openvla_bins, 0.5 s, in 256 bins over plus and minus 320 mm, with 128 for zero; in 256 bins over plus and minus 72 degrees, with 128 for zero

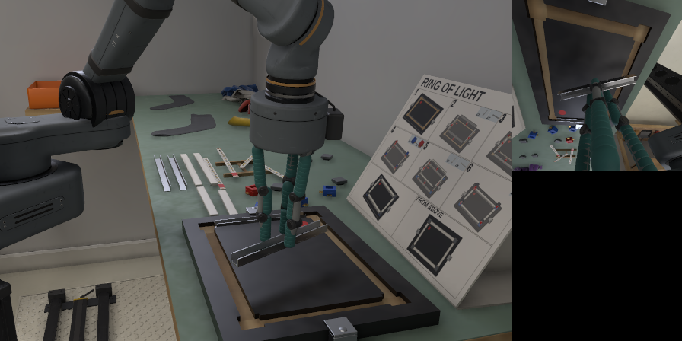R 35 87 722, -4 92 40, -38 35 -86, 27. Base. Camera 381, 0 -95 -30

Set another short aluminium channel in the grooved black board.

148 147 96 130 160 143 37 128 128 128
